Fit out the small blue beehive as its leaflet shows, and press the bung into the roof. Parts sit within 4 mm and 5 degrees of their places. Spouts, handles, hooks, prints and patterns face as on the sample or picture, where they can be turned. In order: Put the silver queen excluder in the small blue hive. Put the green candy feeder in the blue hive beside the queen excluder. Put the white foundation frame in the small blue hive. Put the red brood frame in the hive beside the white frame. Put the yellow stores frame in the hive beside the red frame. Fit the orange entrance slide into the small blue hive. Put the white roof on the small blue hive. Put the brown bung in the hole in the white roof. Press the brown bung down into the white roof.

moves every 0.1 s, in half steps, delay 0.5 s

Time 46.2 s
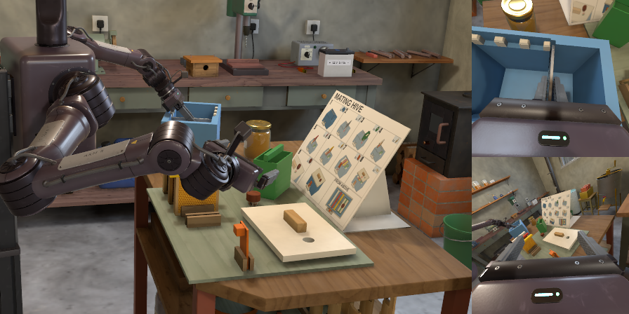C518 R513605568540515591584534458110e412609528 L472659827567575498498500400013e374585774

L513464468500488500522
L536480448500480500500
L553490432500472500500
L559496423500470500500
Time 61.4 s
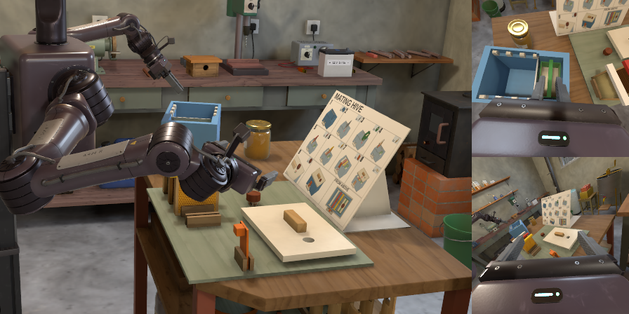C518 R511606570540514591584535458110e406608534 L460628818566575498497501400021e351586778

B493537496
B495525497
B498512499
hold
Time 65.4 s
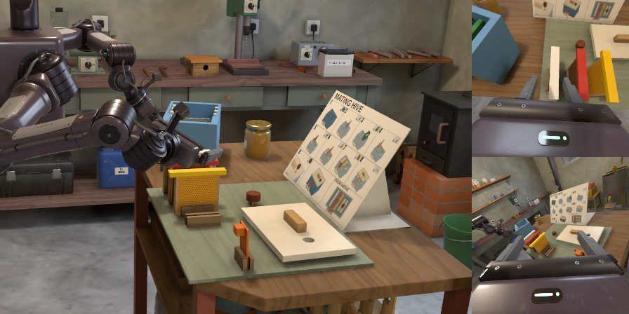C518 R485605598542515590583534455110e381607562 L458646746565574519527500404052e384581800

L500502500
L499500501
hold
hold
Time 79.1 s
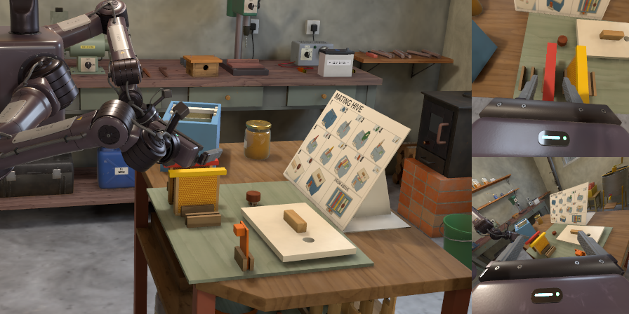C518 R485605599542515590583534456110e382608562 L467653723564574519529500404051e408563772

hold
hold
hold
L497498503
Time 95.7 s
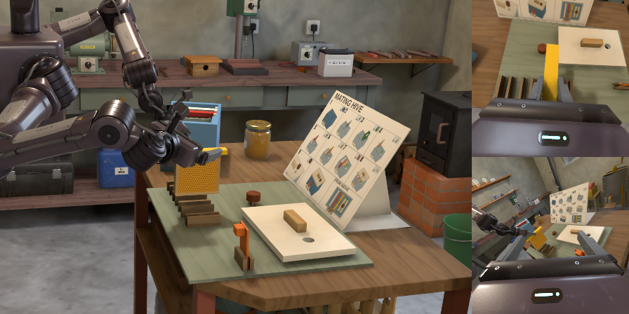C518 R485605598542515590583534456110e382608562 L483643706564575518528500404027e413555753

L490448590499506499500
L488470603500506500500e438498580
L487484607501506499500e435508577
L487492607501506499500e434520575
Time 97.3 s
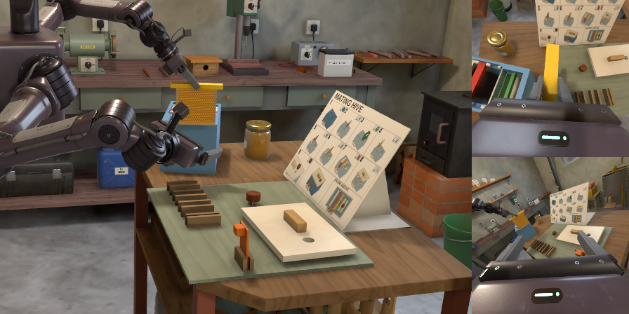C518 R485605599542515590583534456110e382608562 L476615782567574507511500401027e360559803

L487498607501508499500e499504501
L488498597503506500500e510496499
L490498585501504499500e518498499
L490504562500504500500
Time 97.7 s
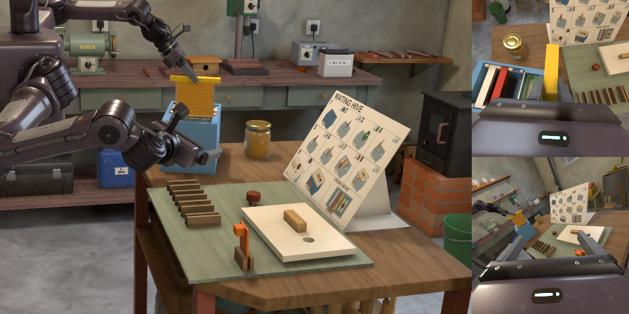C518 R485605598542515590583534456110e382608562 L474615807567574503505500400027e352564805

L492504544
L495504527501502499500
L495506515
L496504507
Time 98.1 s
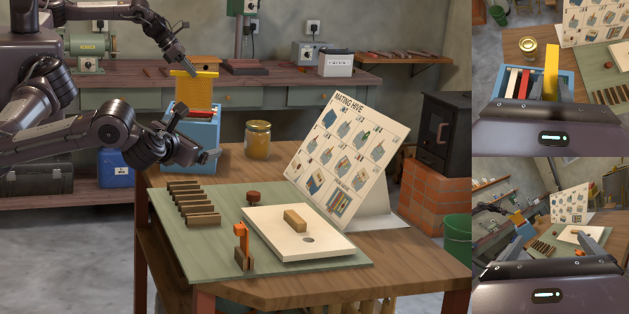C518 R485605599542515590583534456110e382608562 L472616828567574500500500400027e353565806

L497502503
L497502500
hold
L496498499
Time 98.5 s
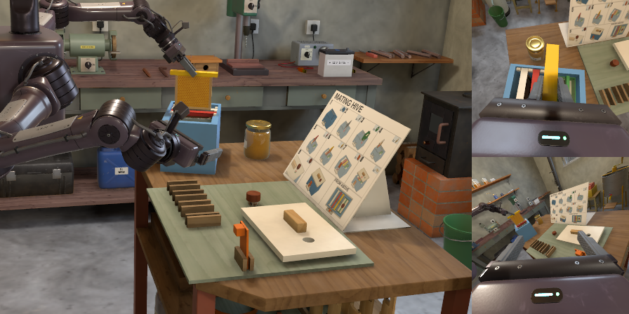C518 R485605599542515590583534456110e382608562 L472618836567574499498501400027e354566806

hold
hold
L497496500
hold
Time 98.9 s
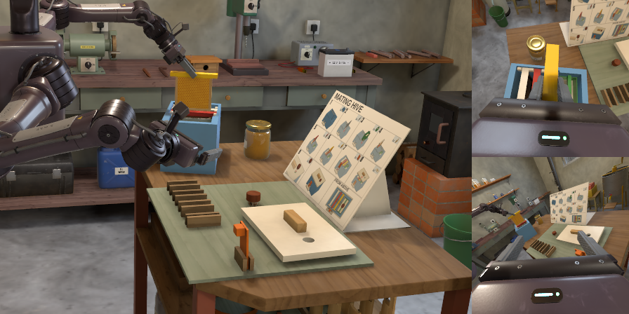C518 R485605599542515590583534456110e382608562 L472619836567574499498500400027e355566806

hold
L499504499
L499512499
L499522499499502501500
L497532500
L496548499
L494564500
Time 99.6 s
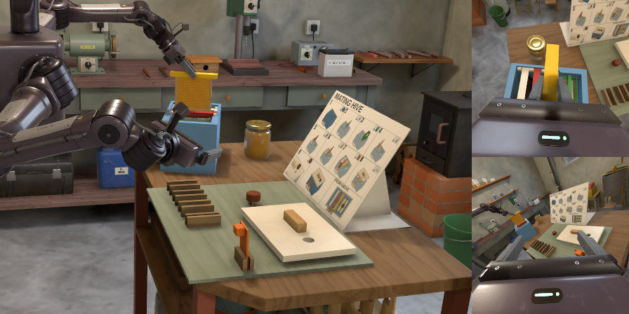C518 R485605599542515590583534456110e382608562 L472619836567574499498500400027e355566806

L494572500
L496574499
L499572499
L497564500
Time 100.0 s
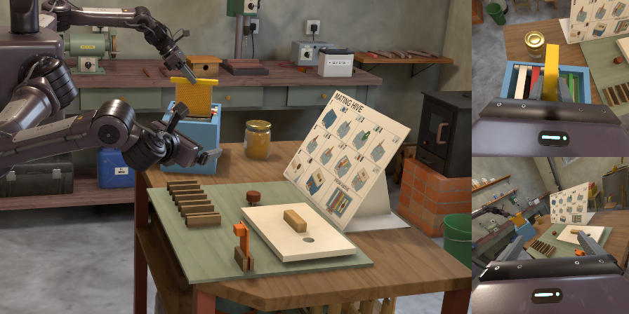C518 R485605599542515590583534456110e382608562 L472627836567575498497500400027e356569806

L496548499
L496534499
L496526499
L497522500
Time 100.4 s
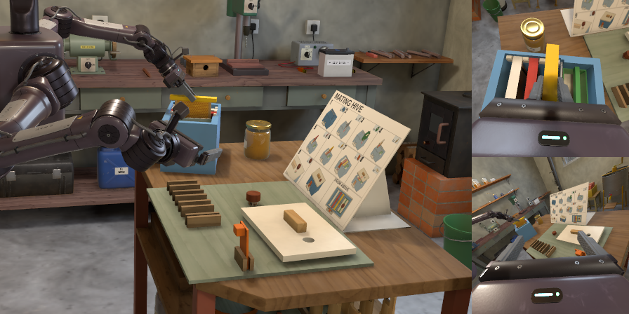C518 R485605599542515590583534456110e382608562 L472644836567575498497500400027e357575808

L497518500
L499514499501500499510
L497508497500500500504
hold
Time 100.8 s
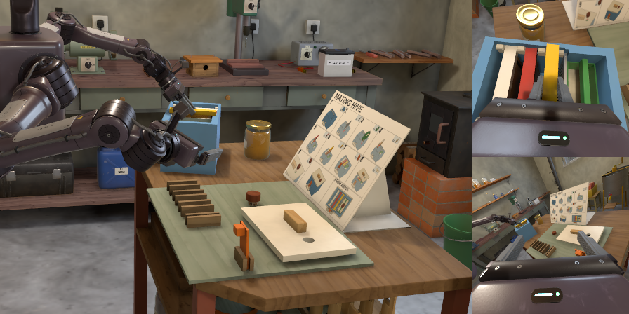C518 R485605599542515590583534456110e382608562 L472654836567575498497500400027e358579808

L496500499500500500500
hold
hold
hold
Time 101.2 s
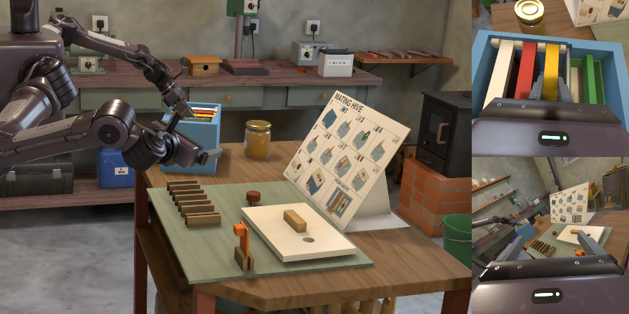C518 R485605599542515590583534456110e382608562 L472657836567574498497500400027e359580808

hold
L494488500
L489474500
L482456501
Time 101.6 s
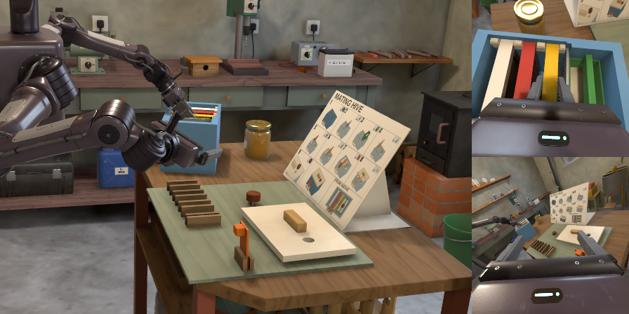C518 R485605599542515590583534456110e382608562 L472657836567574498497500400031e359580808

L476442501
L470426501
L467418501
L469418499
L472426500
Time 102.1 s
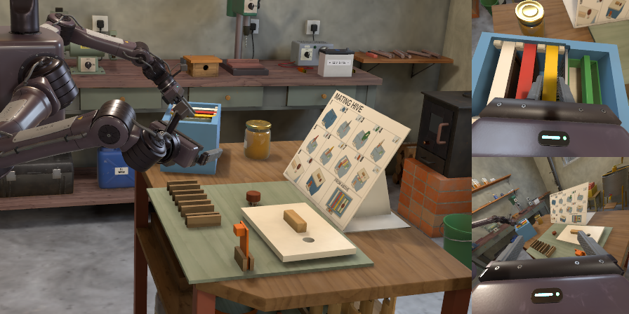C518 R485605599542515590583534456110e382608562 L470652836567574498497500400031e356579808

L480446500
L487468501
L493486501
L497494500
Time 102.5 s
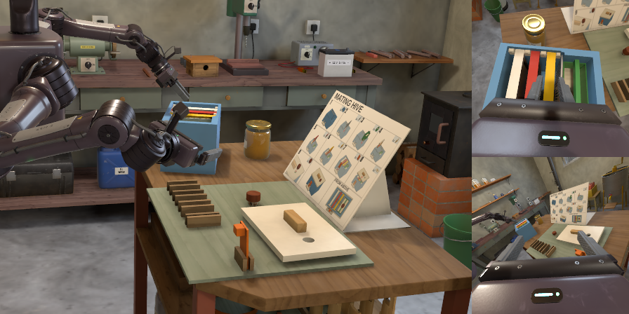C518 R485605599542515590583534456110e382608562 L465637836567574498497500400031e349576808

hold
hold
hold
B500495496
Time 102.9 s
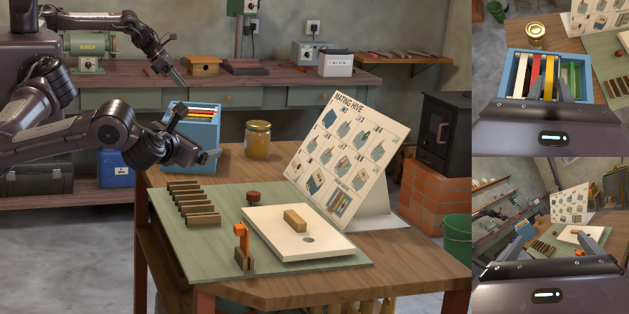C518 R485605599542515590583534456110e382608562 L461627836567574498497500400031e345573808

B501485489
B502474481
B502465474
B502457468
B502450462
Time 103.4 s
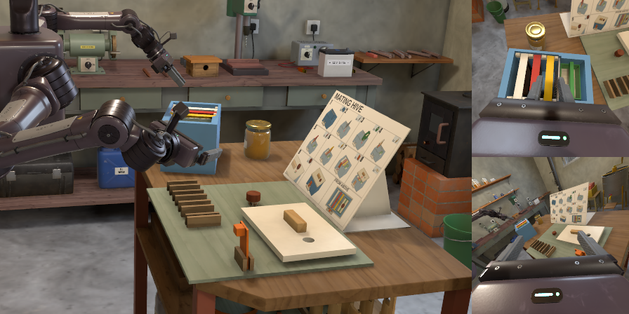C518 R485605598542515589583534455110e382608561 L462627836567574498497500400031e345573807

B502445459
B501442457
B501441456
L496498499 B502441455
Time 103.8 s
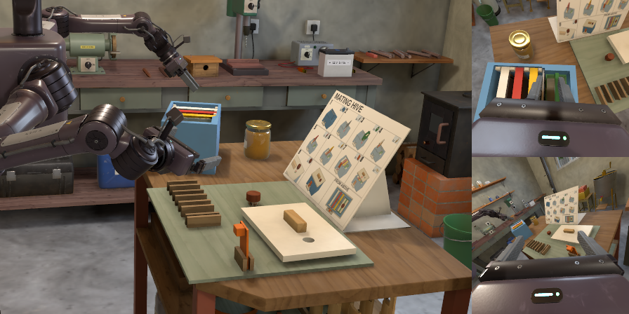C518 R486605576549515586579534449110e380608546 L481627814566574493489500401031e362573795

B502444457
B502448461
B501454466
B501462471
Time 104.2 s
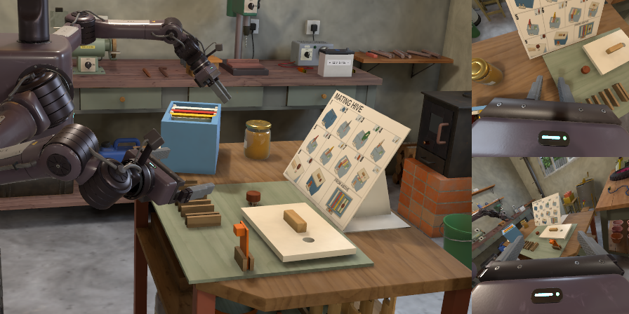C518 R482605537560515579572534439110e373608522 L509627774565574484476500403031e388573770

B501471478
B502481485
B501491493
hold
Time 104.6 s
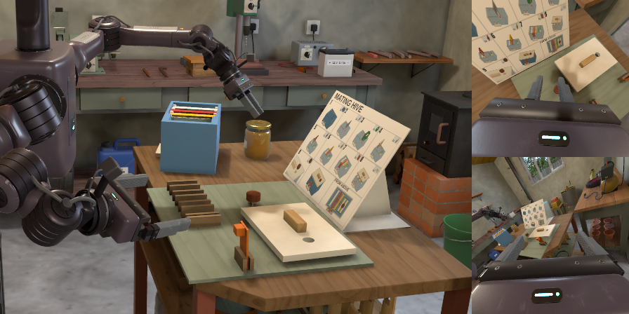C518 R475605500569515571564535431110e365608500 L530627733562575477465500407031e410573745

hold
hold
hold
hold
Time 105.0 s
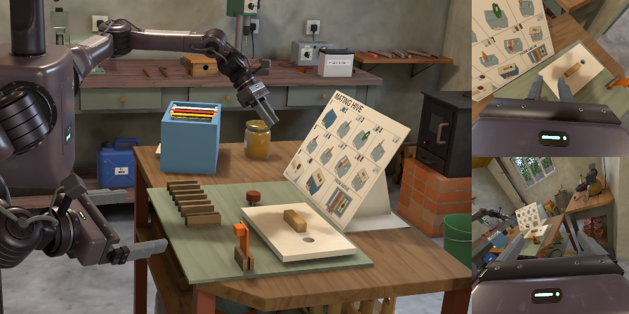C518 R470605486572514567560534428110e360608492 L537627716561575474460500408031e418573734

hold
hold
hold
hold
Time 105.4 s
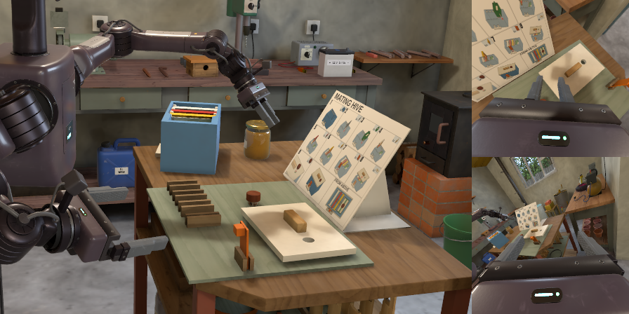C518 R470605488572515567560534428110e361608492 L536627718561574473460500408031e418573734

L493500493500498500523
L489504480500496500500
L481508460501492499500
L473514443499488499500
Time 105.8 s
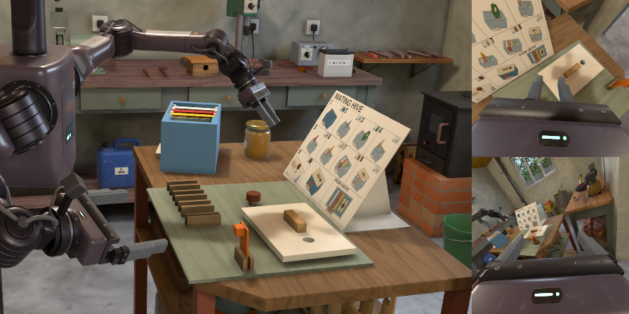C518 R470605487572515567560534428110e361608492 L537627717561574473460500408031e418573734

L466518427499484499500
L462520417500482497500
L459522412500482497500
L459522412500482500500
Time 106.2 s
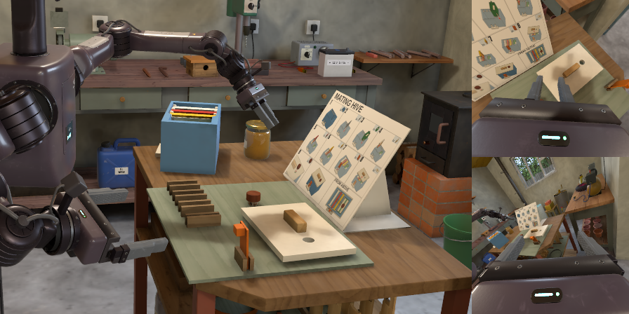C518 R470605488572515567560534428110e361608492 L535628712562574476463501407031e416574735

L461522410500482500500e523486492
L461522410499482499500e534480486
L459522412499482499500
L459524412500482500500
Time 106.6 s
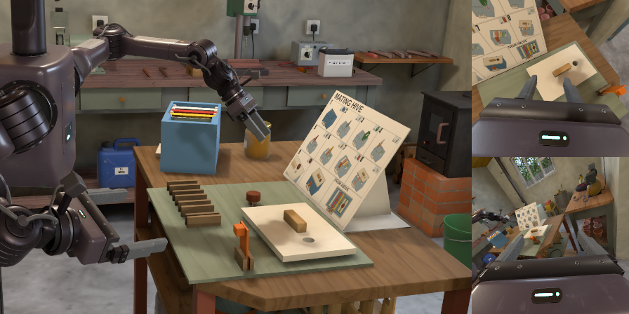C518 R470605487572515567560534428110e361608492 L527633695566573484476501403054e413577736

L459524412500480500500
L459522412499480499500
L459522412499482499500e602468418
L459522414499482499500e606468394
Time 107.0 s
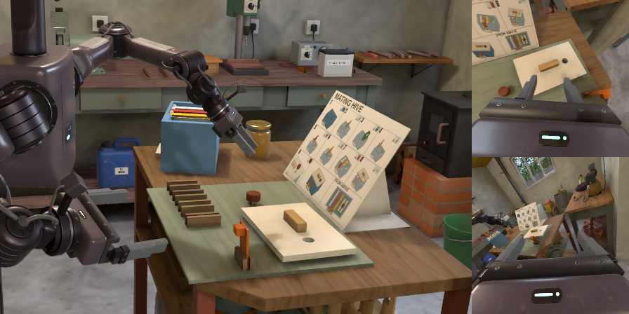C518 R470605487572515567560534428110e361608492 L518638675568573493489500401054e420574733

L458524413499480499500e604462366
L459524412499480499500e590452337
L463526416500480500500e565446323
L469530422500482500500e538456324
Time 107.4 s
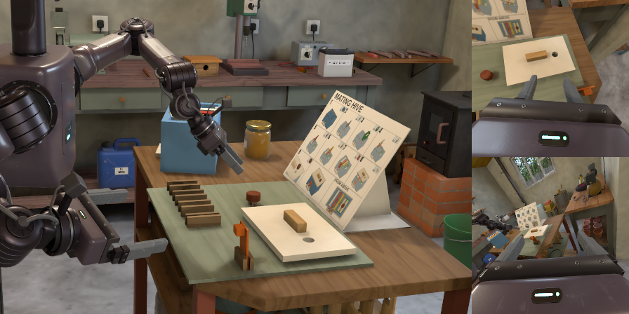C518 R470605487572515567560534428110e361608492 L510643655569572503504500400054e440568720

L478534435499484499500e518474346
L490534449499486499500e505488376
L499532470500492500500e497494414
L507526487500496500500e494496445
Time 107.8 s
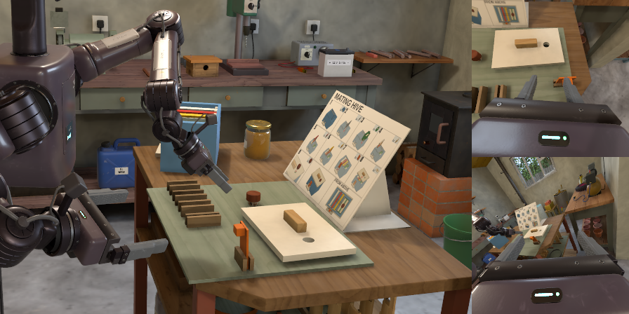C518 R470605487572515567560534428110e361608492 L502649635569572513518500402054e459557687

L509516497e496500470
L506512500
L504508501
L503504503
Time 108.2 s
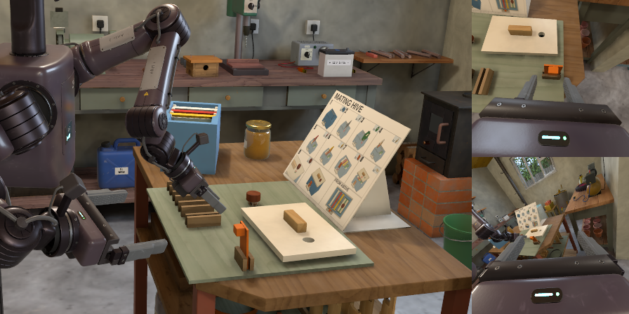C518 R470605487572515567560534428110e361608492 L500657623568571520528500404054e461554659

hold
L499500501
L499500501
hold
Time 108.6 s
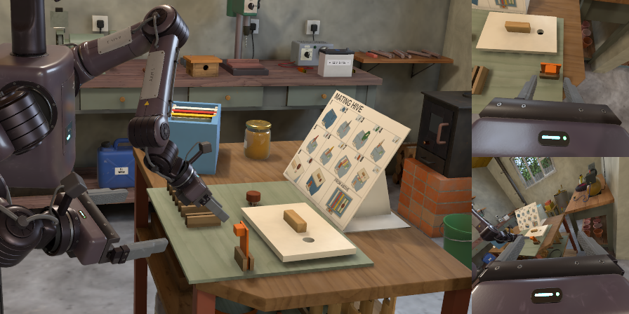C518 R470605487572515567560534428110e361609492 L502660623568571520528500404054e461554656

hold
hold
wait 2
L499500504
hold
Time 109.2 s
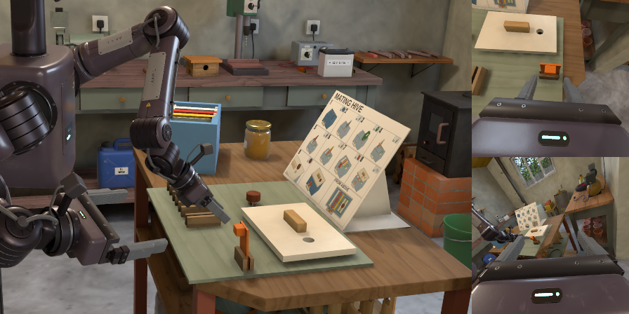C518 R470605487572515567560534428110e361608492 L502660623568571520528500404054e461554656

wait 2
L503504503
L511510506
L521520507
L528530509499500499487
L530532510e515532510
L527528510e517538520
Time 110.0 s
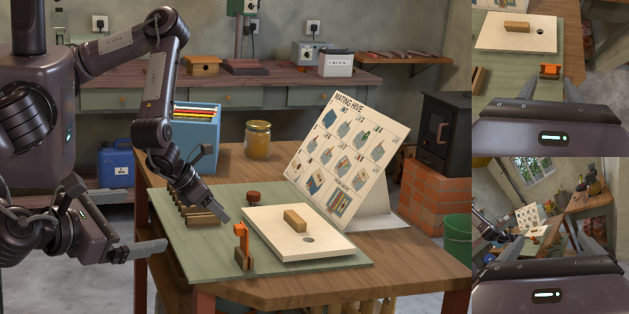C518 R470605487572515567560534428110e361608492 L503661623568571520528500404054e461555656

L518522510e512530516
L513514507
L504504504500500500500
L499500501
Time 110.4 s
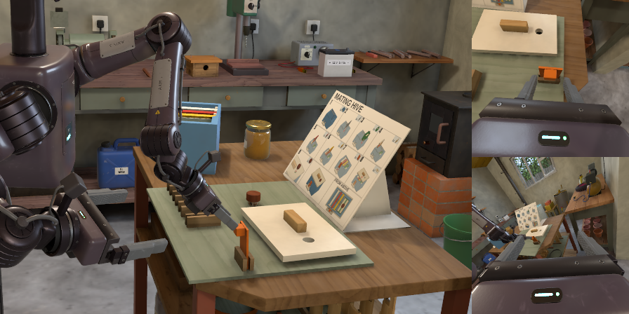C518 R470605487572515567560534428110e361608492 L509667625568571520528500404054e463560658

hold
L499498501500500500460
hold
hold
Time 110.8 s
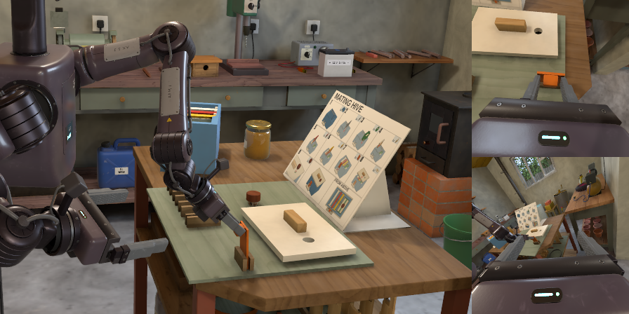C518 R470605487572515567560534428110e361608492 L512670626568571520528500404041e465564660

hold
hold
L496488501
L496474501
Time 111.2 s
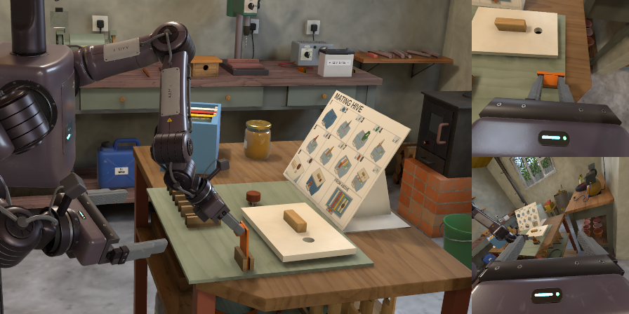C518 R470605487572515567560534428110e361608492 L512670626568571520528500404028e465564660

L497452503
L497430503
L499412501
L499406504e471442525
L499404504e467444523
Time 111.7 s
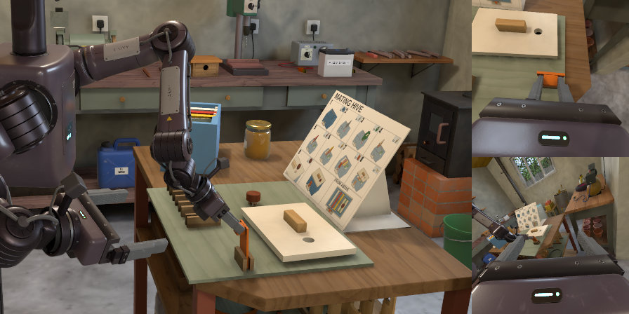C518 R470605487572515567560534428110e361608492 L512668626568571520528500404028e464562661

L499402504e466448528
L497402511500500500500e464452535
L494406523500502500500e460454545
L491412542e452456557
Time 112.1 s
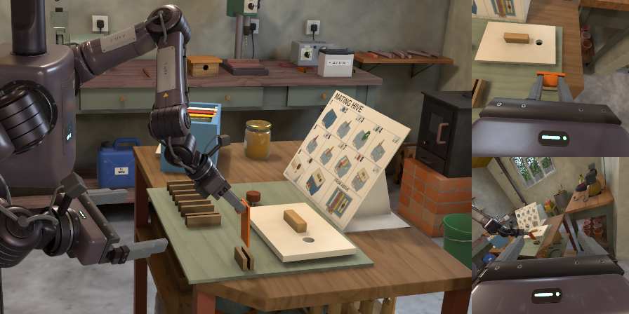C518 R470605487572515567560534428110e361608492 L512650626568571520528500404028e460551666

L486422561500504500500e442460570
L483440578500506500500e439474587
L480458592500506500500e440494599
L480476600500506500500e439512606
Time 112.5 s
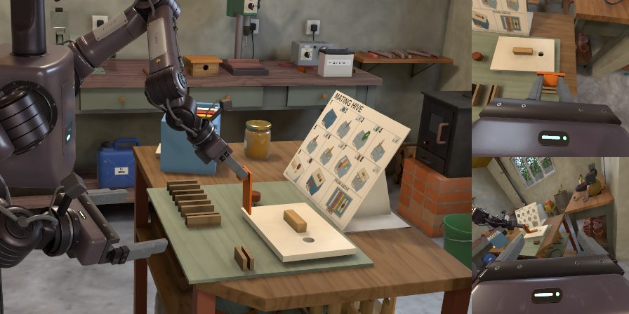C518 R470605487572515567560534428110e361608492 L512629628568571519528500404028e451540675

L480488603500508500500e433528609
L478496604500508503500e427544609
L477498606500506503500e426568610
L478500604500506500500e425594606
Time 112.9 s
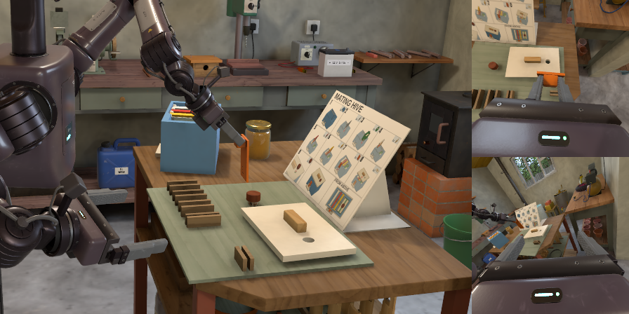C518 R470605487572515567560534428110e361608492 L509615644568571517524500403028e437534695

L478500607500508500500e418614593
L478500607500508500500e414626578
L477500606500506500500e417626555
L477500606501506501500e420618535
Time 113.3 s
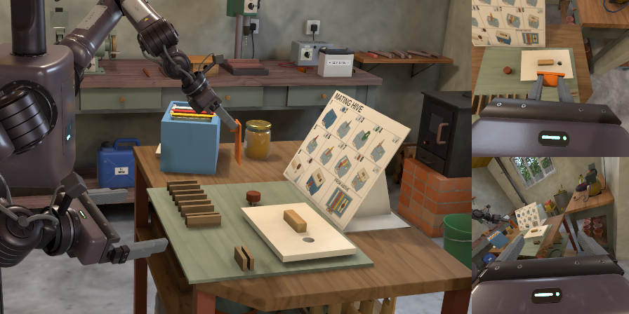C518 R470605487572515567560534428110e361608492 L504614667568572512518500402028e421545720

L477500603501508501500
L480502592500506500500
L483500578500506500500
L488498554
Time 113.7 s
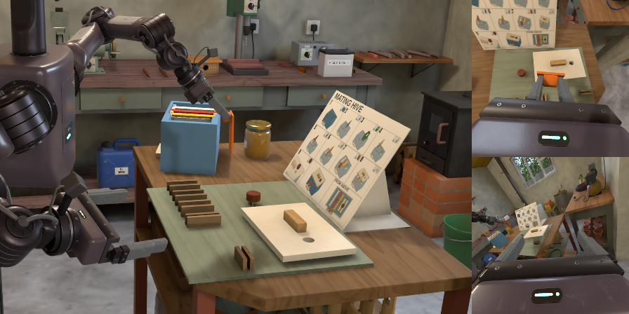C518 R470605488572515567560534428110e361608492 L500614690569572508512499401028e402571737

L492498532
L495500515
hold
hold
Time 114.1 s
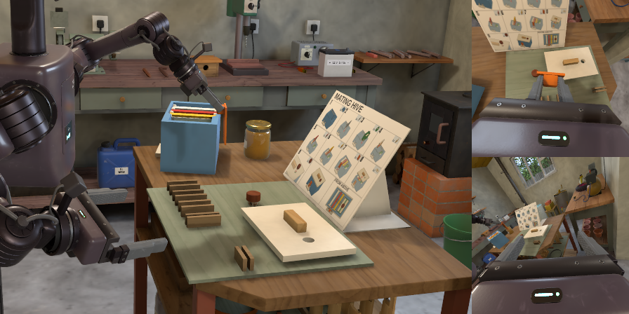C518 R470605488572515567560534428110e361608492 L496614710569572504507499400028e389591739

hold
L497498500
hold
hold
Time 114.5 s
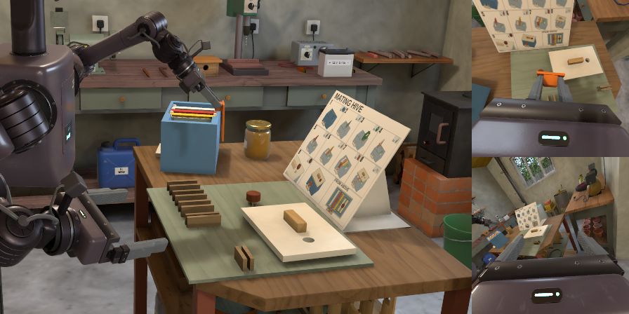C518 R470605487572515567560534428110e361608492 L495615714569573504506500400028e387594739

L499498499
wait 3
B500504502
B499514508
B499529516
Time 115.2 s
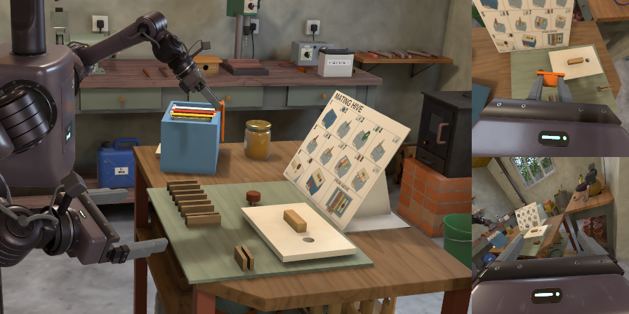C518 R470605488572515567560534428110e361608492 L495614714569573504506500400028e387593739

B498542523
B497550527
B497552529
L496496499500502500500 B497549527
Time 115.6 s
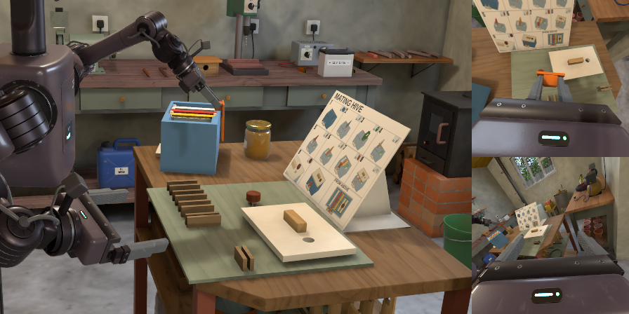C518 R471606489572514568561535429110e362608494 L494614716569573505507500400028e385593741

B498540523
B498528516
L500494486 B499513508
hold
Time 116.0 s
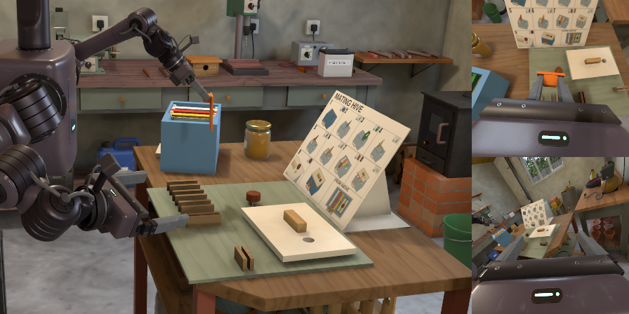C518 R477604520566515574566534433110e368609513 L482615748568573510515499401028e372594761

hold
hold
hold
hold
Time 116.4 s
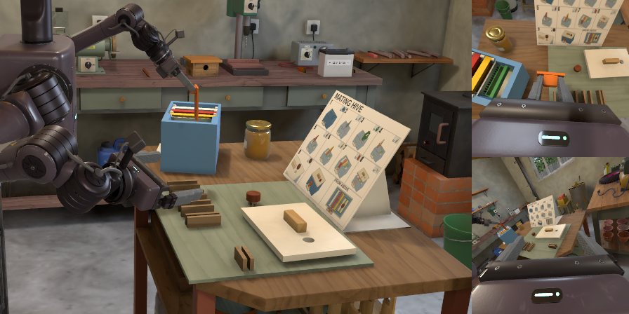C518 R480604538562515577570534437110e371608526 L473615766567573513519499402028e363593774

hold
hold
hold
hold
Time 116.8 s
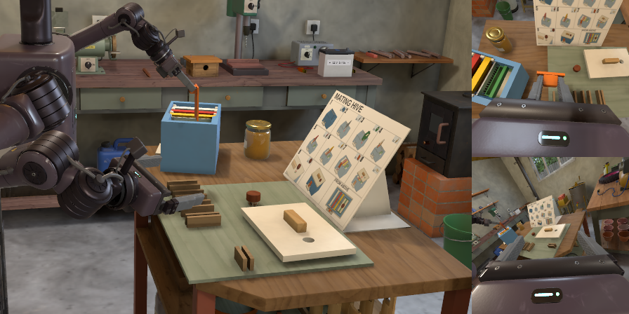C518 R480605535562515577570535437110e371608525 L474614763567573513519500402028e363593774

hold
hold
Le497492500
hold
